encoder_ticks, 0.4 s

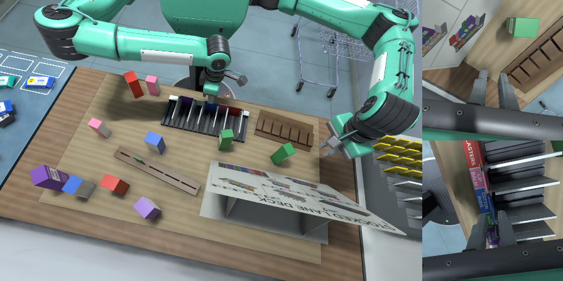R joints 100 13 -97 111 -83 83 17, 440 48 114, 0 0 -100, 98 -17 0, 18. L joints 101 53 -92 82 95 -98 137, 655 396 196, 0 0 -100, -95 -30 0, 18. Torso joints 593. Base. Camera 876 19 728, -39 5 -92, -3 100 7
3187,2194,948,3308,1108,2989,2241,18,3200,2651,1006,2985,3134,931,3606,18,593,0,0,2048

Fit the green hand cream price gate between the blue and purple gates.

3205,2281,952,3273,1132,3014,2149,18,3201,2650,1006,2984,3134,930,3606,18,593,0,0,2048
